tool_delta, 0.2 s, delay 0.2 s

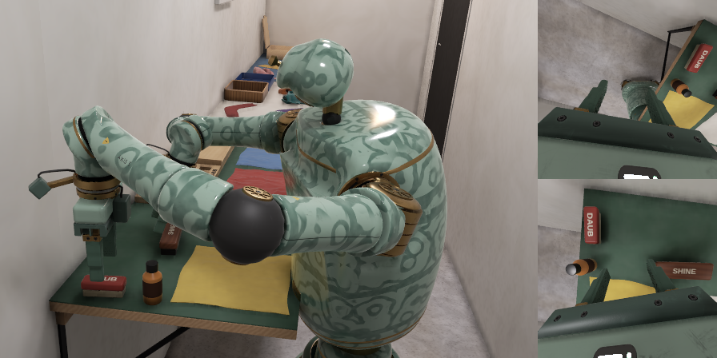R -218 543 1101, -34 94 -9, -26 0 97, 65. L -240 456 765, 1 100 1, -1 -1 100, 67. Base. Camera 674, 2 36 93, 100 -6 0

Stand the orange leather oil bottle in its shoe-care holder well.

R508410503503500493500 L500500500
